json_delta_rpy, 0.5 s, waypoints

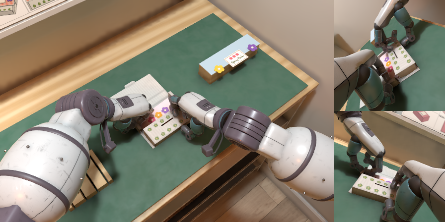R 636 -95 829, 33 18 -93, 94 -12 31, 16, tips 24 33 134, 26 84 134, 9 54 93. L 716 8 823, 15 -5 -99, -3 100 -5, 0, tips 24 -43 133, 27 -68 135, 9 -55 79. Base. Camera 301 190 1579, 44 -31 -84, -61 -79 -2

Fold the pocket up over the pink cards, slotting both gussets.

{"right": {"position": {"x": 0.6, "y": 0.7, "z": -12.3}, "rotation": {"roll": 0.1, "pitch": 3.5, "yaw": 0.5}, "grip": 0.15, "thumb": {"thumb_x": 0.1, "thumb_y": -0.1, "thumb_z": 0.0}, "index": {"index_x": -1.9, "index_y": 3.8, "index_z": 4.6}, "middle": {"middle_x": 0.0, "middle_y": 0.0, "middle_z": 0.1}}, "left": {"position": {"x": -0.3, "y": 0.3, "z": -6.0}, "rotation": {"roll": 0.3, "pitch": 0.0, "yaw": -0.2}, "thumb": {"thumb_x": 1.1, "thumb_y": -13.1, "thumb_z": -6.8}, "index": {"index_x": 1.8, "index_y": 10.1, "index_z": -4.4}, "middle": {"middle_x": 0.0, "middle_y": 0.0, "middle_z": -0.1}}, "base": {"forward": -0.1, "left": 0.0, "turn_left": 0.0}}
